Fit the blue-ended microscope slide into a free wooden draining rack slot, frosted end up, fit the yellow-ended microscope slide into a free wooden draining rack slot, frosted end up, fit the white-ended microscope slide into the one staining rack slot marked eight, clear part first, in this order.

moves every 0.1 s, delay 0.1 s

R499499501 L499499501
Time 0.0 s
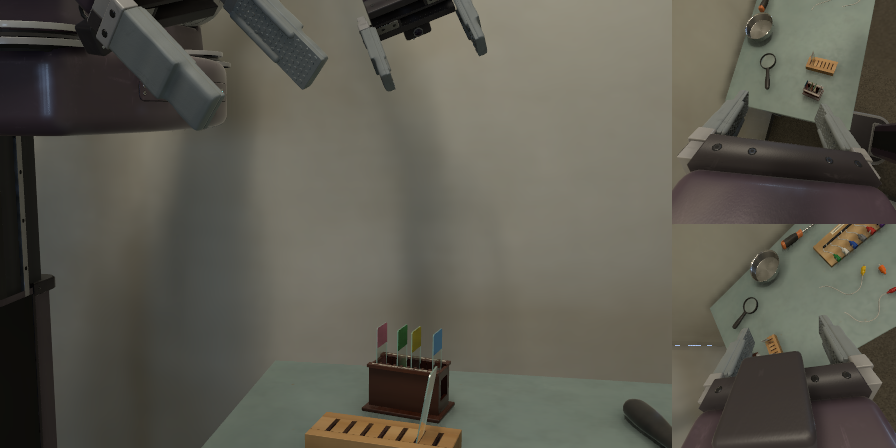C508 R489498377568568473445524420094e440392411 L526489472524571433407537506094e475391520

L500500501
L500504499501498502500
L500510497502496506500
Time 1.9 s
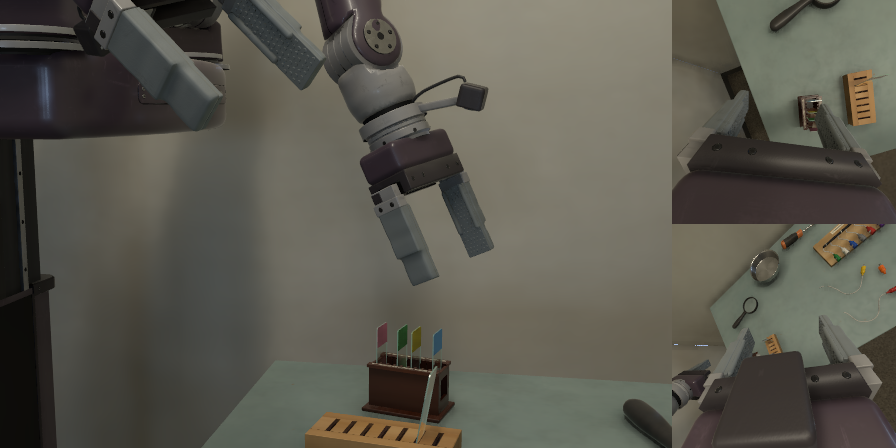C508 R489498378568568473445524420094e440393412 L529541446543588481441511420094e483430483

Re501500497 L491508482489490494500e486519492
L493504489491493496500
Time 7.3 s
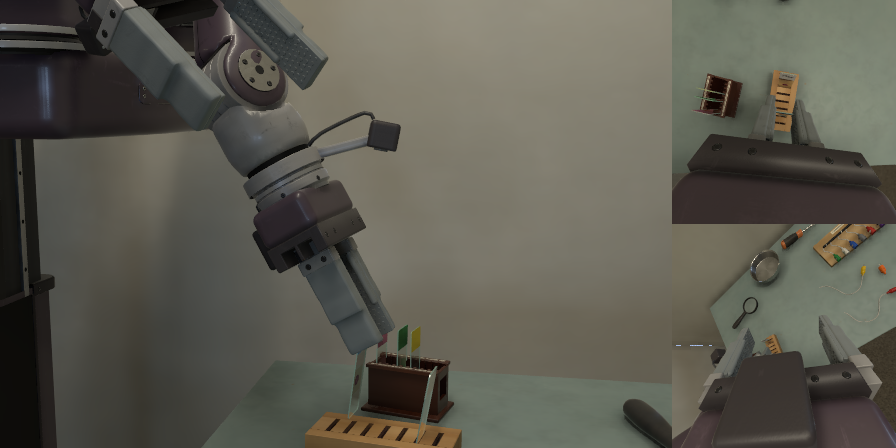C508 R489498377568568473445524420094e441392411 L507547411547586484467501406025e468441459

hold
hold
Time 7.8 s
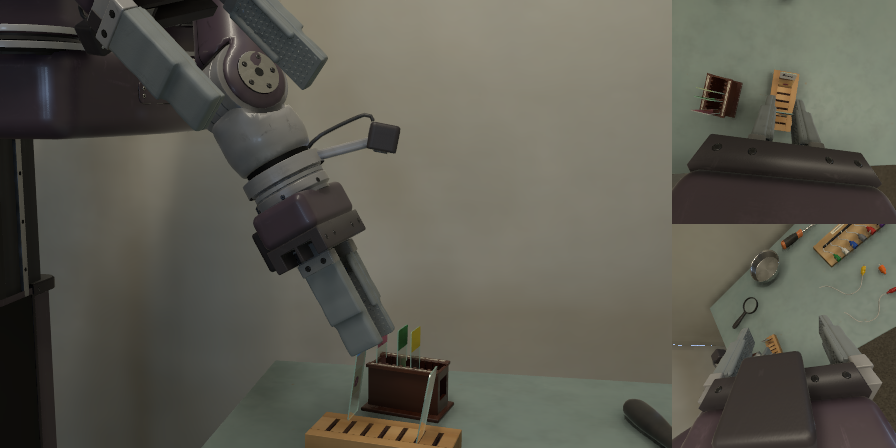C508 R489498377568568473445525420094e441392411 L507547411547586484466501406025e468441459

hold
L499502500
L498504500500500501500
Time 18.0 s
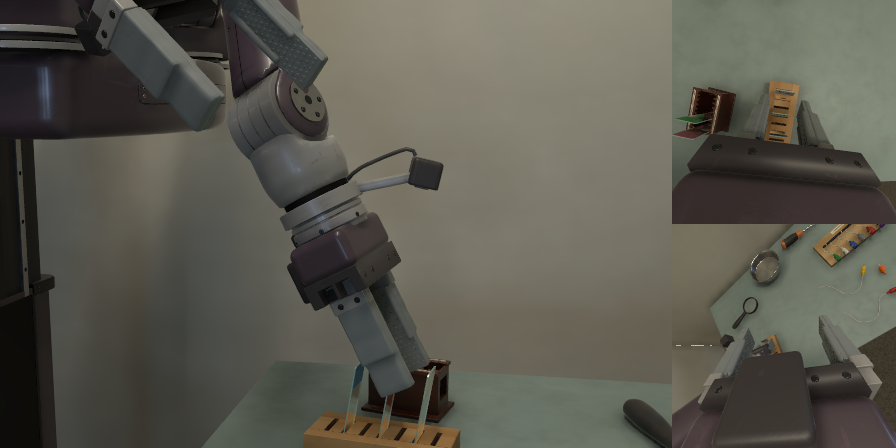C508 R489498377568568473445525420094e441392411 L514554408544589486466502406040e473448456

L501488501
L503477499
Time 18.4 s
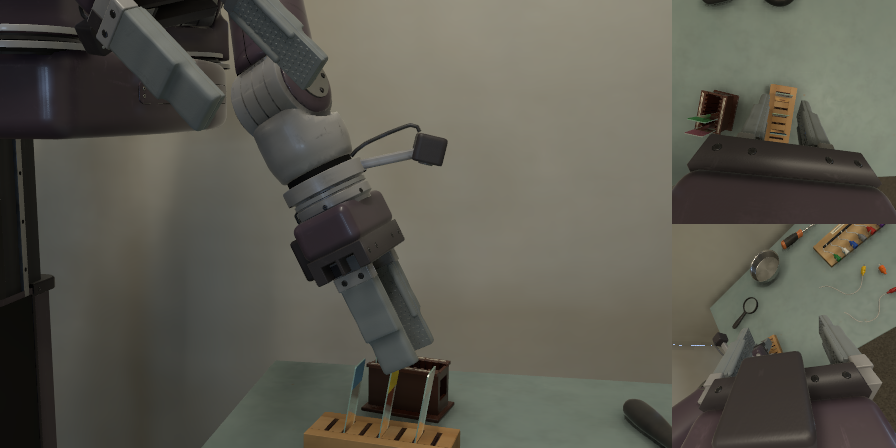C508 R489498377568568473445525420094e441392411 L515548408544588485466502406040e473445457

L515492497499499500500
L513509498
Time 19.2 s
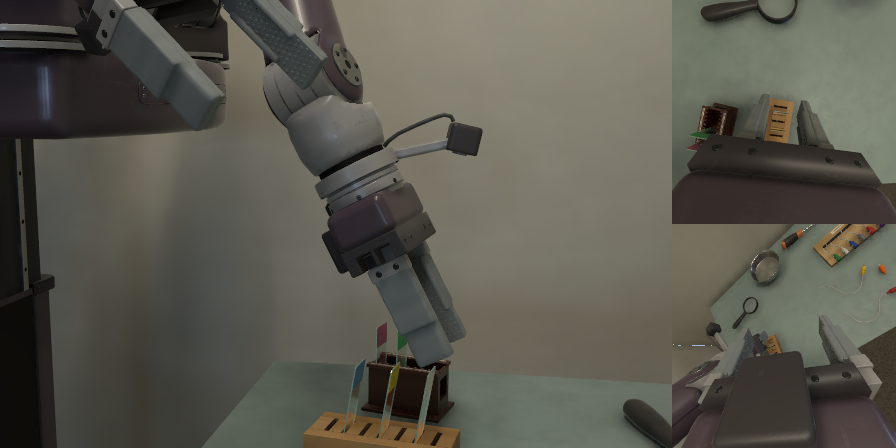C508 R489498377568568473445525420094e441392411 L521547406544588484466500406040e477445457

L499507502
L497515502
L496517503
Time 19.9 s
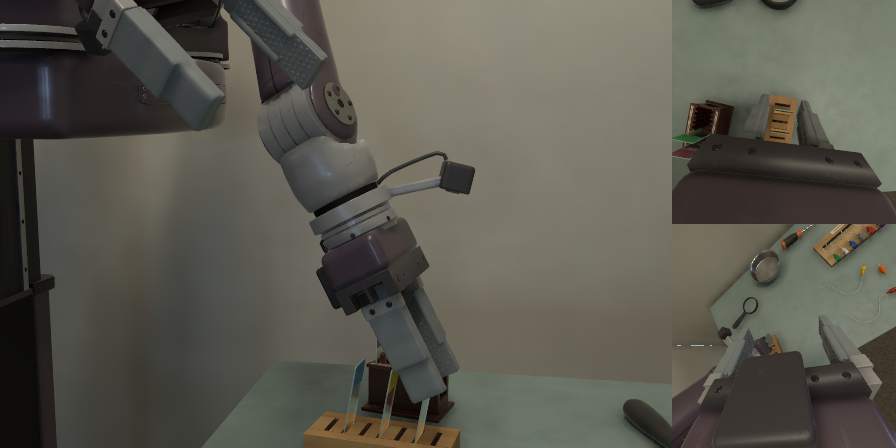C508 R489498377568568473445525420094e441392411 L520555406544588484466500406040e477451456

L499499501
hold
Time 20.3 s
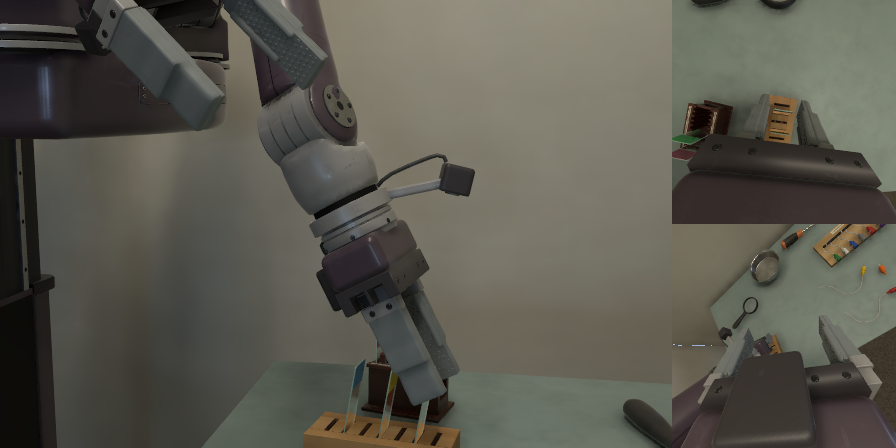C508 R489498377568568473445525420094e441392411 L520555406544588484466500406040e477451456

L499499501500500500495
hold
hold
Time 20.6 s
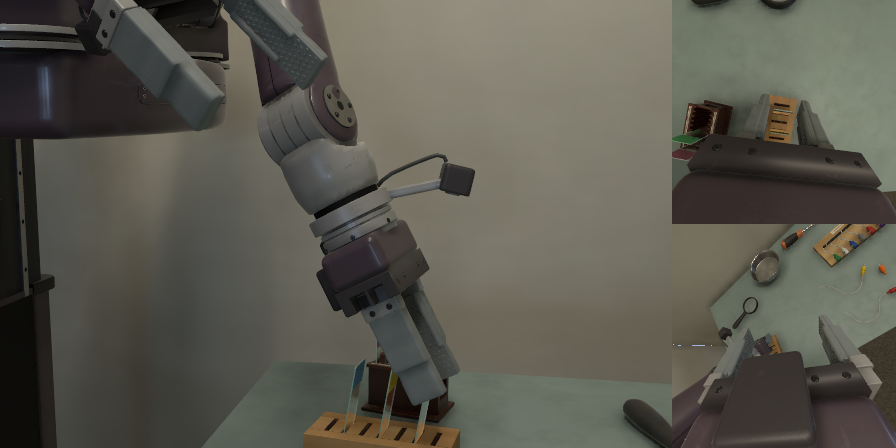C508 R489498377568568473445525420094e441392411 L520555406544588484466500406038e477451456

L500499501500500500495
hold
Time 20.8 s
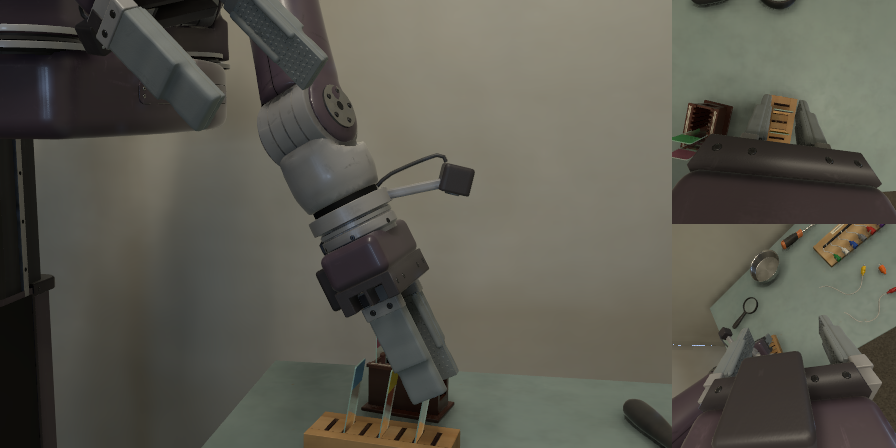C508 R489498377568568473445525420094e441392411 L520555406544588484466500406035e477451456

L499499502500500500495
L499499502
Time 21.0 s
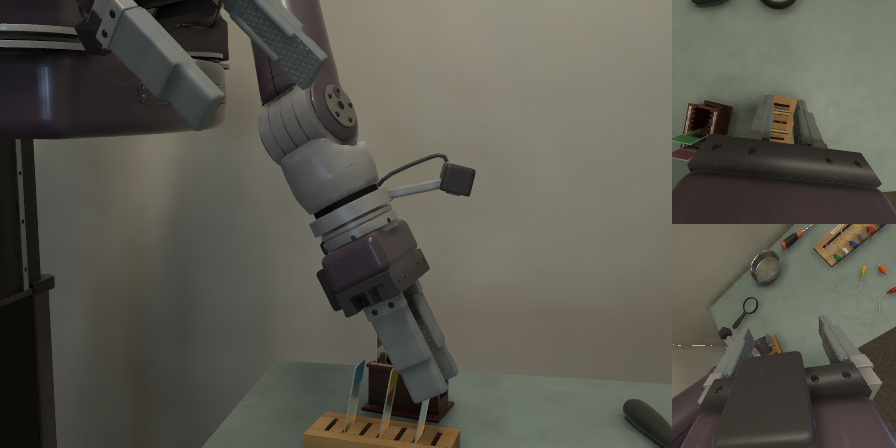C508 R489498377568568473445525420094e441392411 L520555406544588484466500406030e477451456

L499499501500500500495
hold
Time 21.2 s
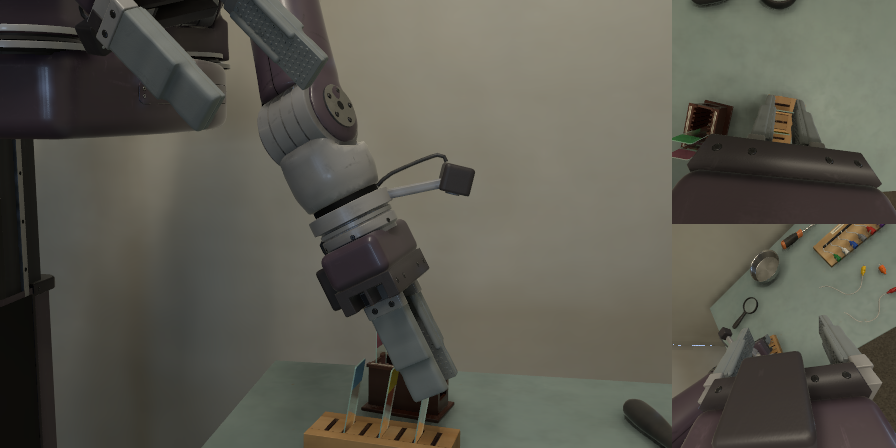C508 R489498377568568473445525420094e441392411 L520555406544588484466500406026e477451456

hold
L500497501
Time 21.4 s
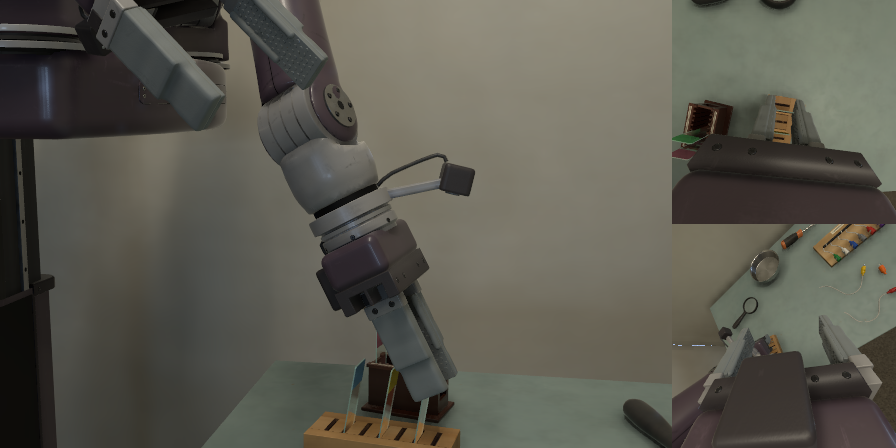C508 R489498377568568473445525420094e441392411 L520555406544588484466500406025e477451456

L501492501
L502486501
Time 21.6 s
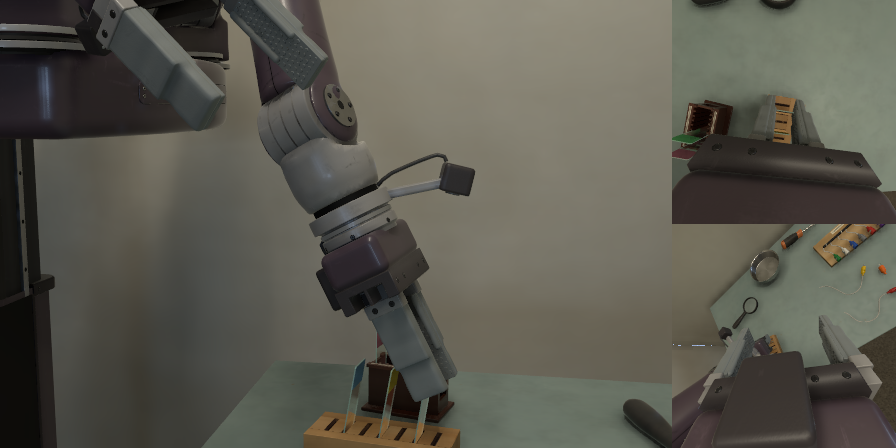C508 R489498377568568473445525420094e441392411 L520555406544588484466500406025e477451456

L502481500
L503474501499500497500
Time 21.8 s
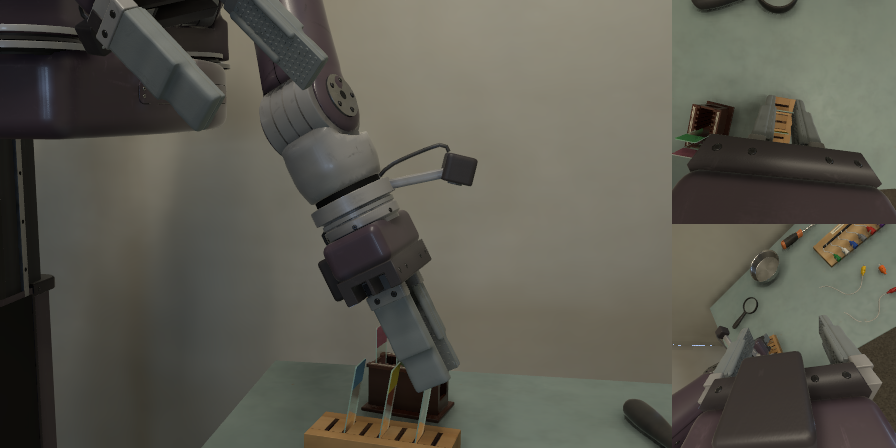C508 R489498377568568473445525420094e441392411 L520552406544588484466500406025e477449457

L506464502498501493500
L507459510498502490500
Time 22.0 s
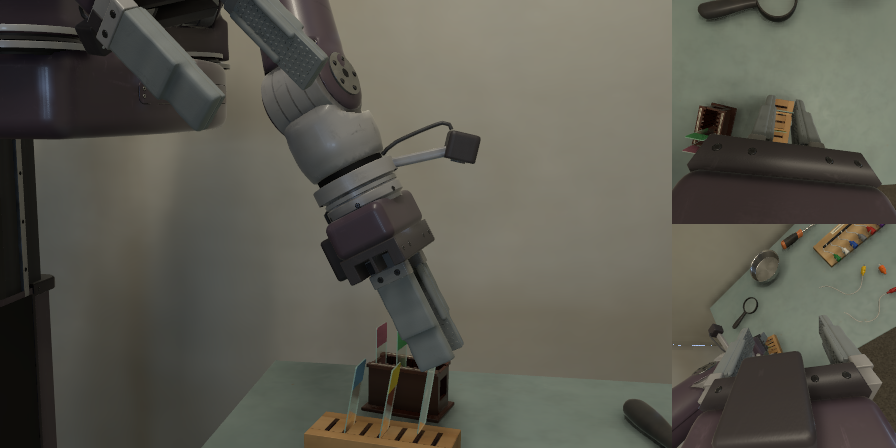C508 R489498377568568473445525420094e441392411 L521547406546587483466500406025e477445458

L506462522499502490500
L505471535500502491500
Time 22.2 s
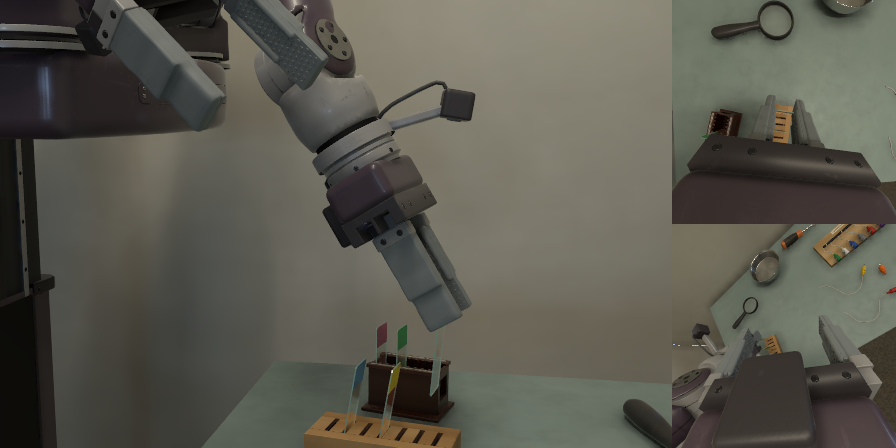C508 R489498377568568473445525420094e441392411 L522541406550585481465500406025e475438460

L503484545501502492500
L500496550501502495500
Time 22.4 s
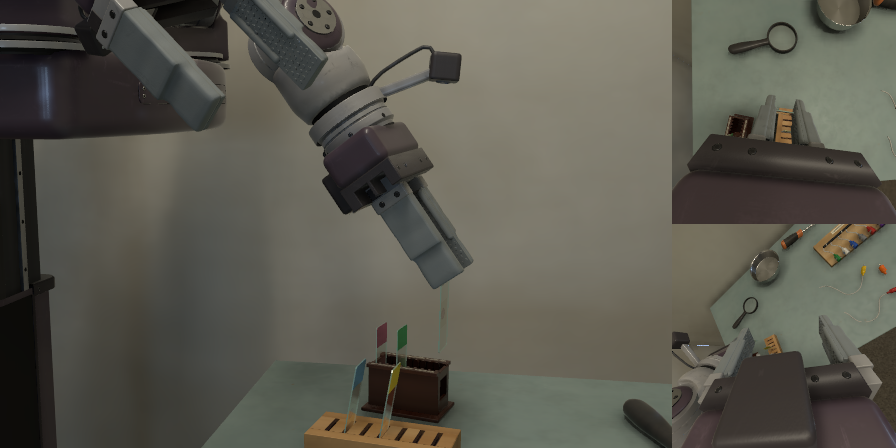C508 R489498377568568473445525420094e441392411 L523533411555581480463502407025e474432465

L498504550500502498500
L498512541499502501500
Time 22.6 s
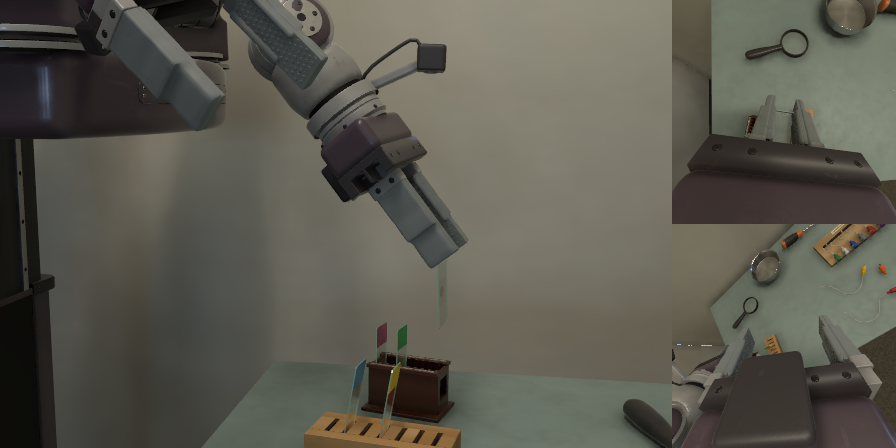C508 R489498377568568473445525420094e441392411 L524531424559578479462504408025e473429471

L498522527498502503500
L499525514498502503500
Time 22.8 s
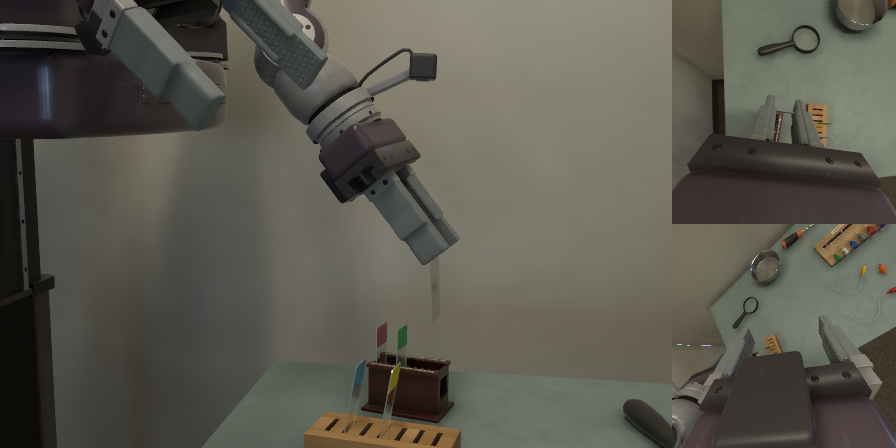C508 R489498377568568473445525420094e441392411 L523533433559578477460503408025e473429477

L499520506
L499512502
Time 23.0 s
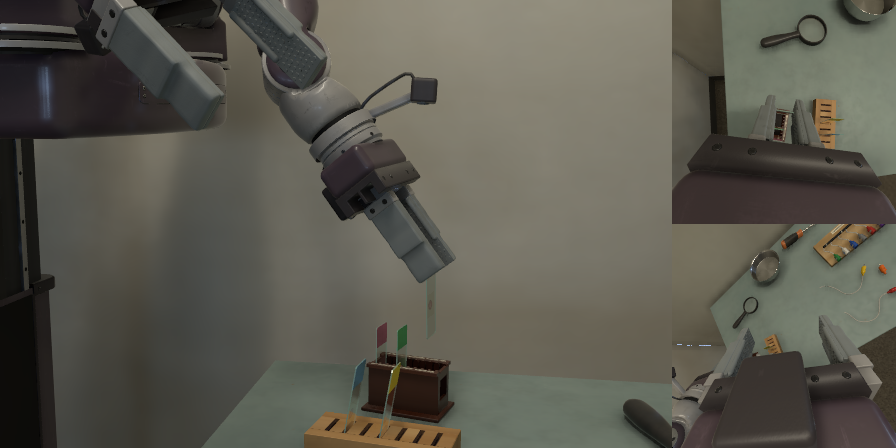C508 R489498377568568473445525420094e441392410 L523539436557579475459501409025e474433478

L499505501
L499501501
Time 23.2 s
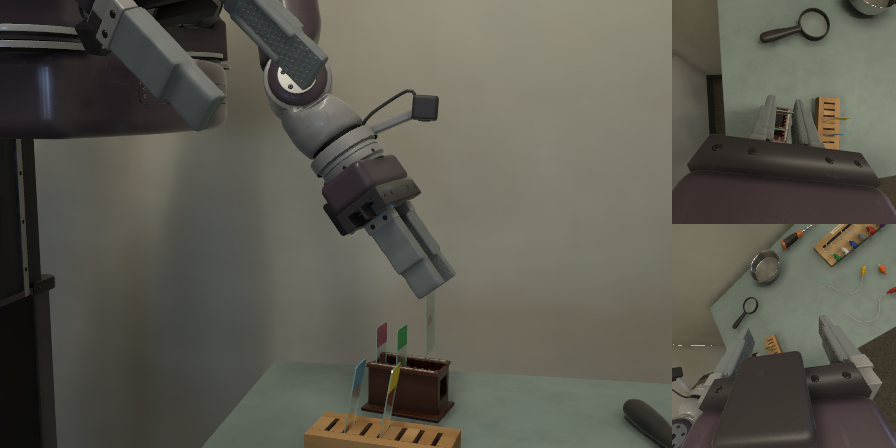C508 R489498377568568473445525420094e441392411 L523542436556579475459501409025e475435478

hold
hold
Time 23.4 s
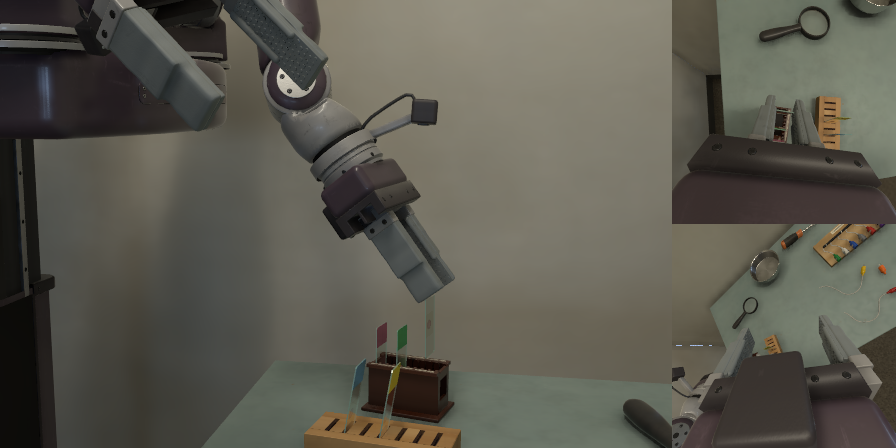C508 R489498377568568473445525420094e441392411 L523542436556579475458501409025e475436478

hold
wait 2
L500503501500500501500
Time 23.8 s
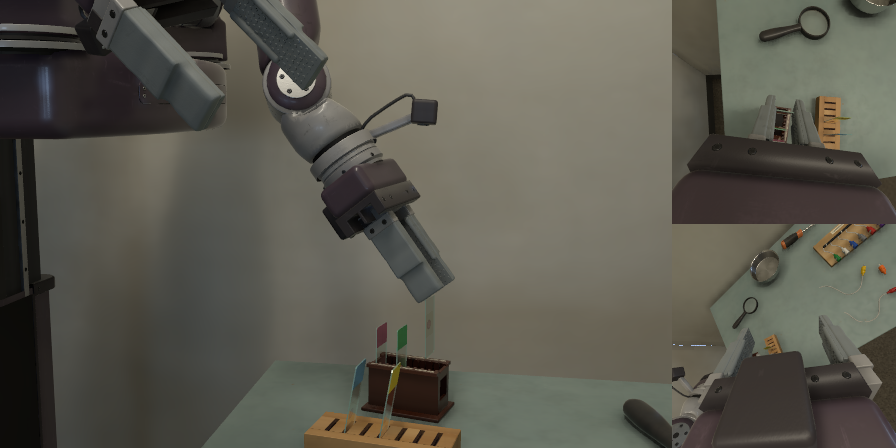C508 R489498377568568473445525420094e441392411 L523542436556579475458501409025e475436478

L501506500500500502500
L501506500
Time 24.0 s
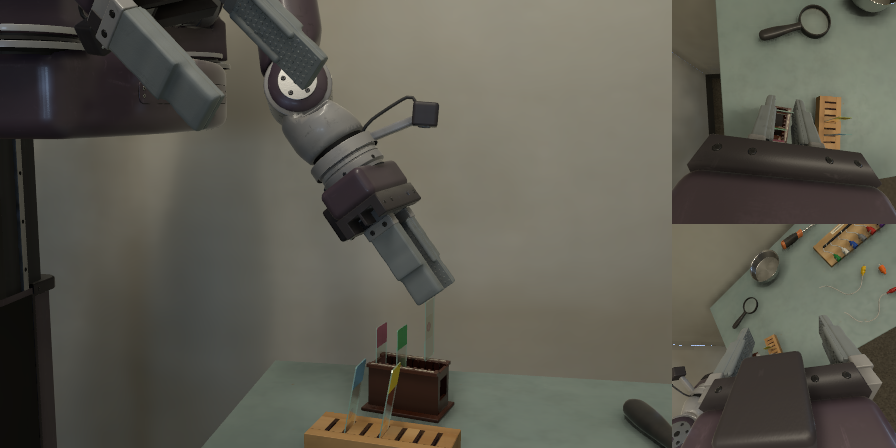C508 R489498377568568473445525420094e441392411 L523543436555579475458500409025e475436478

L500504501
L499504502
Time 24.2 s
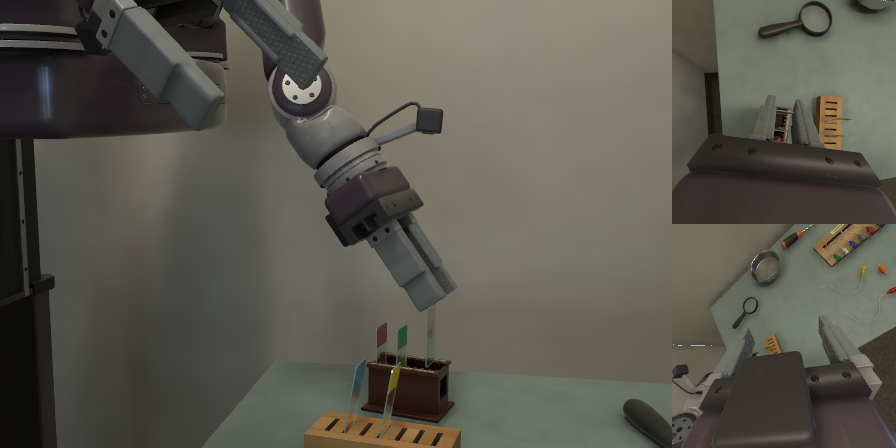C508 R489498377568568473445525420094e441392411 L524545435555580475458500409025e476437478

L499505501
L499508501
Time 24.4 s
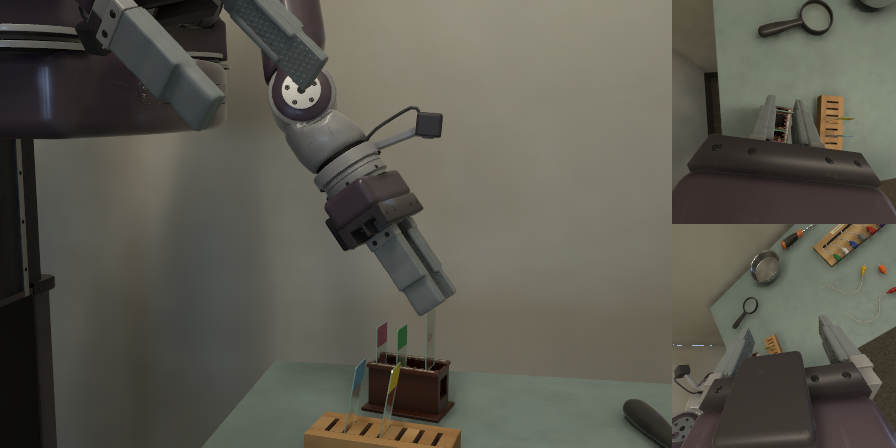C508 R489498377568568473445525420094e441392411 L524546436555580475458500409025e476438478

L500511501
L500513501e504510494
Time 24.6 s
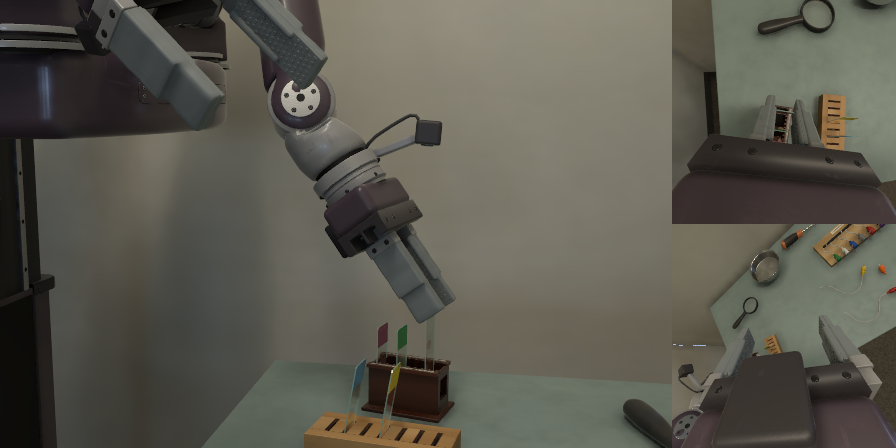C508 R489498377568568473445525420094e441392411 L523548436555580475459500409025e476440477

L499513501e503510495
L499512501
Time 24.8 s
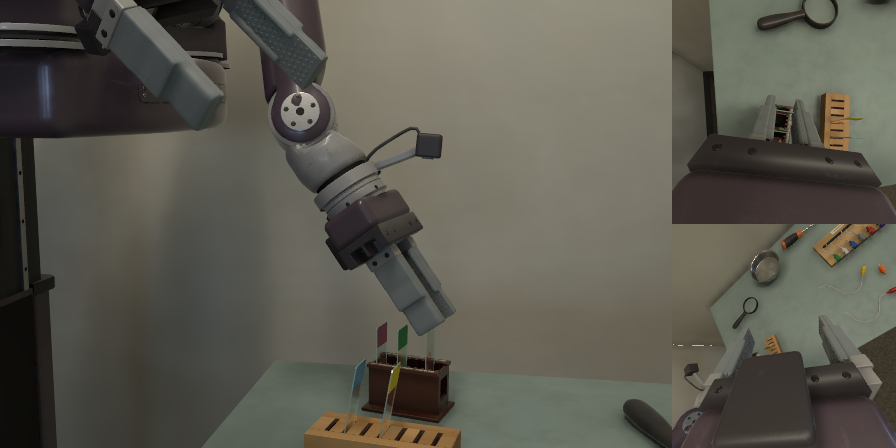C508 R489498377568568473445525420094e441392410 L524551436555580475458500409025e477442476

L499512502
L499508502
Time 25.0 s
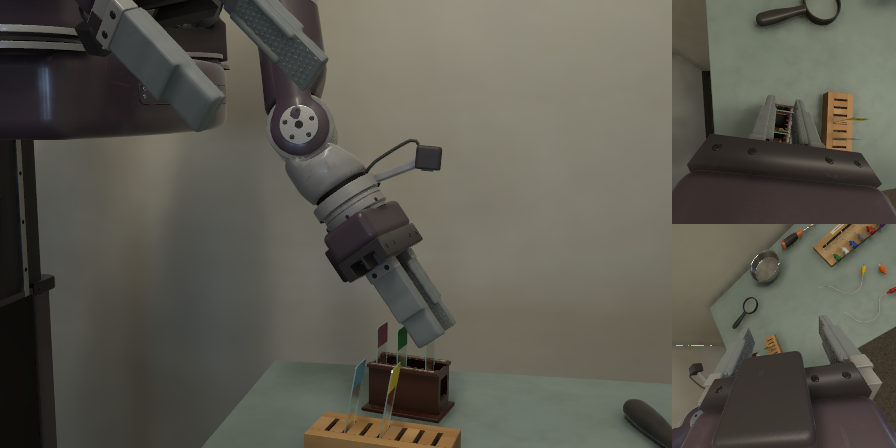C508 R489498377568568473445525420094e441392411 L524554435555580475459500409025e477444475

L500504501
hold
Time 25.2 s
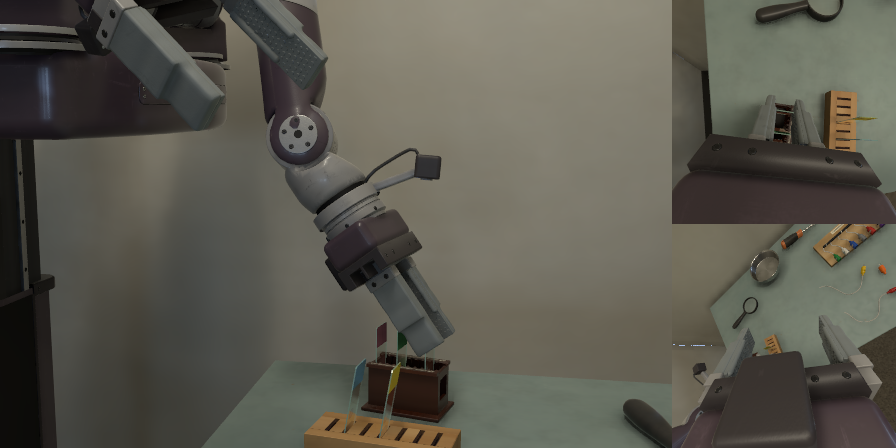C508 R489498377568568473445524420094e441392411 L524555436555580475458500409025e477446475

L499501501
hold
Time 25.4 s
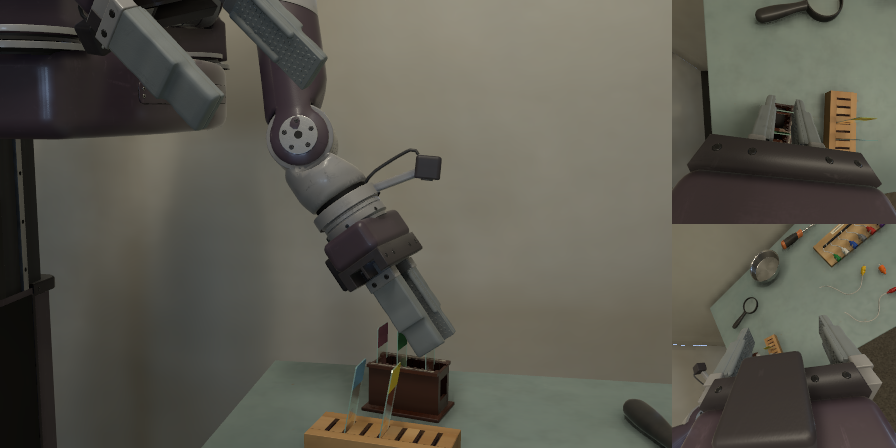C508 R489498377568568473445525420094e441392411 L524555436555580475458500409025e477447475

hold
L500501501500500501535
hold
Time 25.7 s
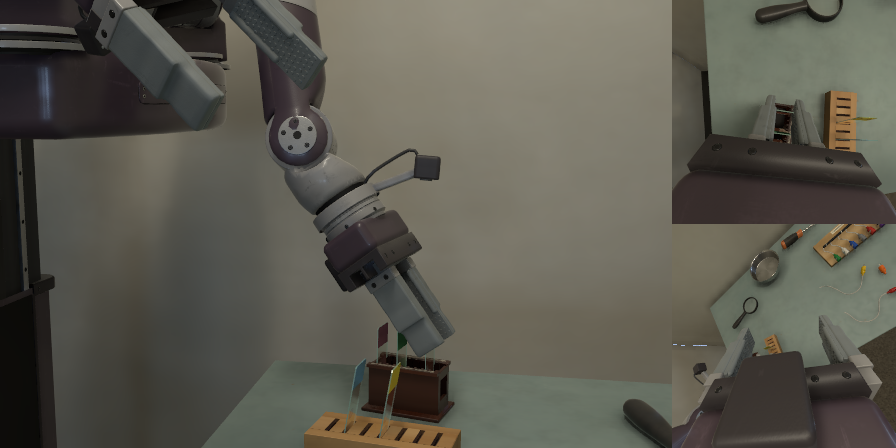C508 R489498377568568473445525420094e441392411 L524555436555580475458500409025e477447475

L499501502500500500500
hold
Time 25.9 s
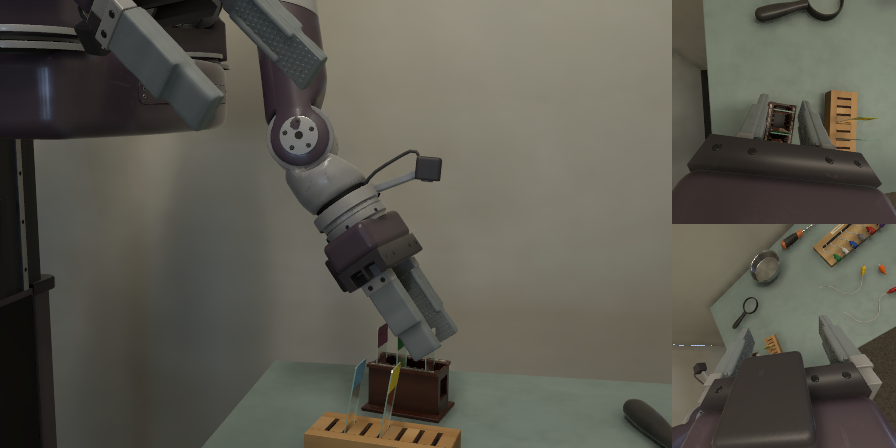C508 R489498377568568473445525420094e441392411 L524556436555580475458500409058e477447475

L500495501
L500488501
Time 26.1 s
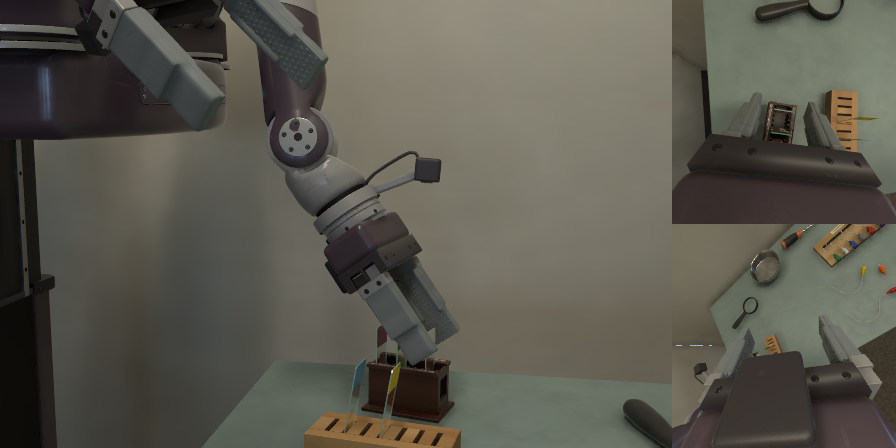C508 R489498377568568473445525420094e441392411 L523556436555580475458500409060e477447475

L499481501
L499476501
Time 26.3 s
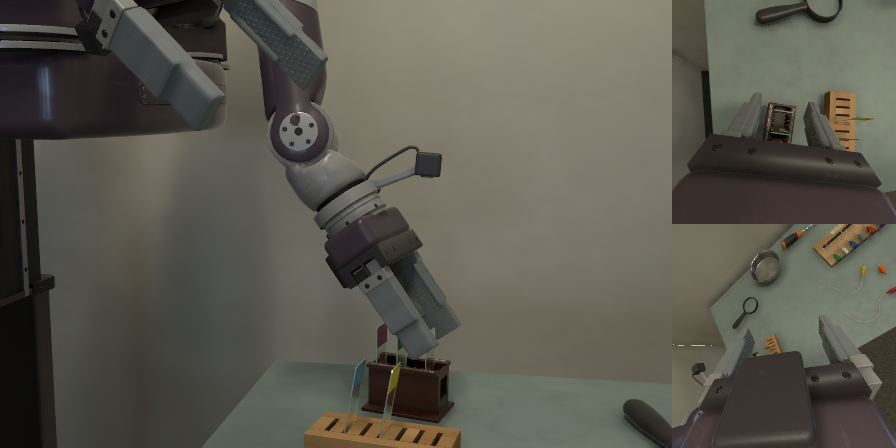C508 R489498377568568473445525420094e441392411 L524554436555580475458500409060e477445475

L498472501
L496469503
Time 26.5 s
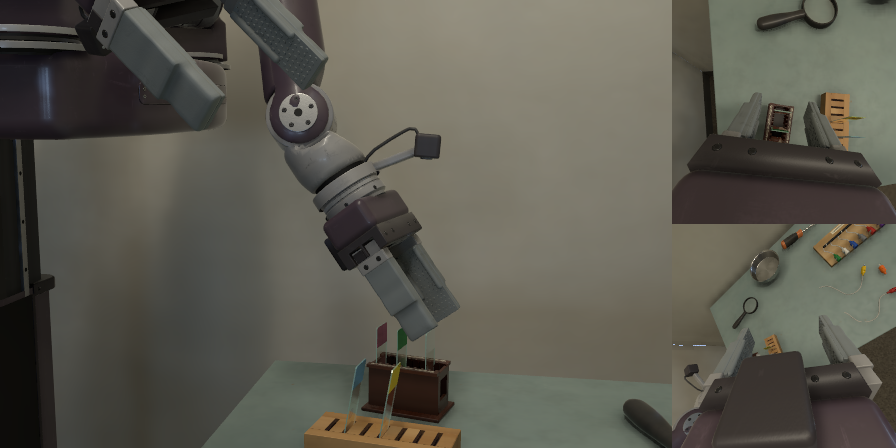C508 R489498377568568473445525420094e441392411 L523549436555580475458500409060e476441476

L492467505
L487466507
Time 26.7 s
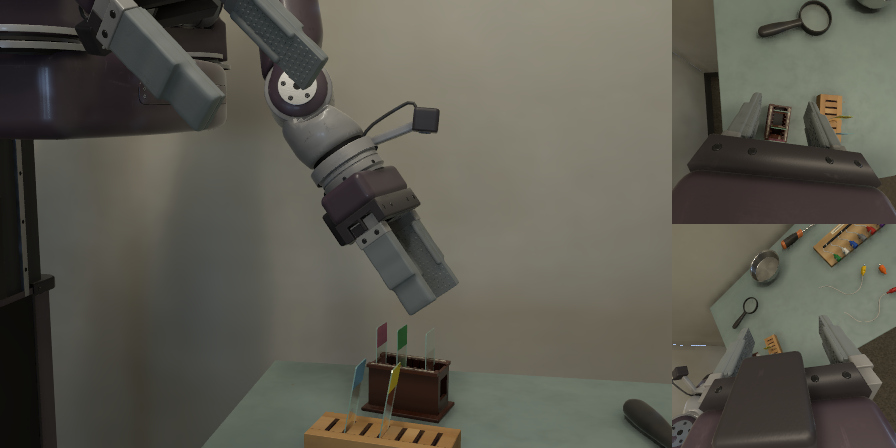C508 R489498377568568473445525420094e441392411 L523543436555580475458500409060e475435478

L486469507
L489476506
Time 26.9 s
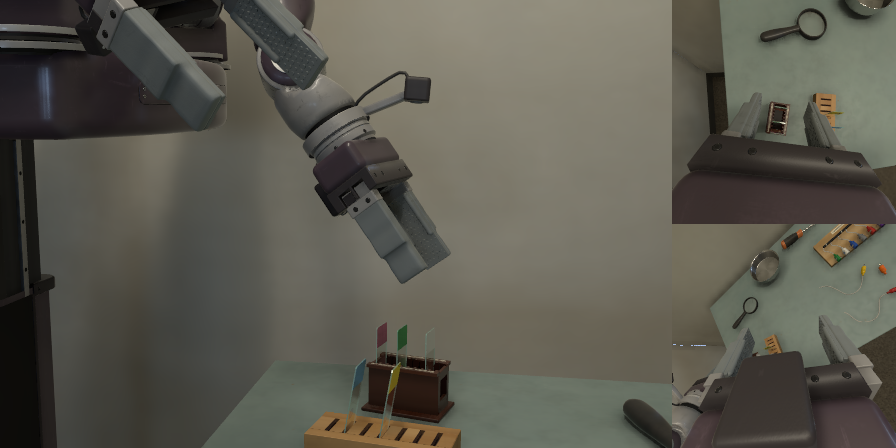C508 R489498377568568473445525420094e441392411 L520535437555580474458500409060e473428480

L493485504
L497492502
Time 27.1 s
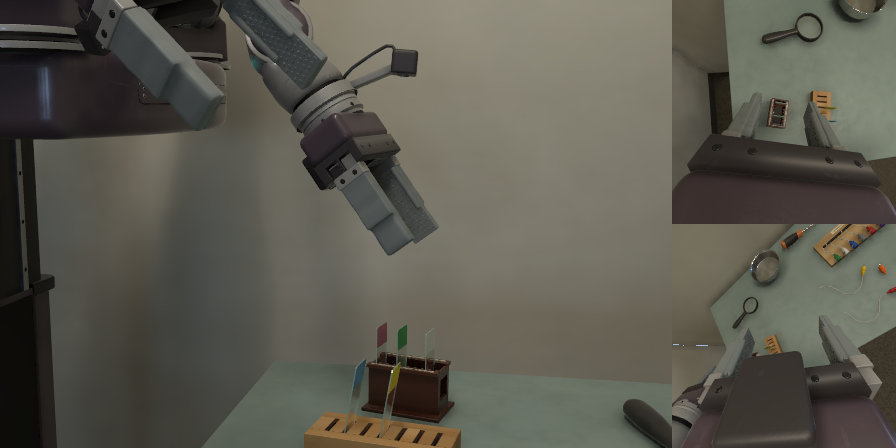C508 R489498377568568473445525420094e441392411 L517530439555580475458500409060e471423482

L499497501
hold
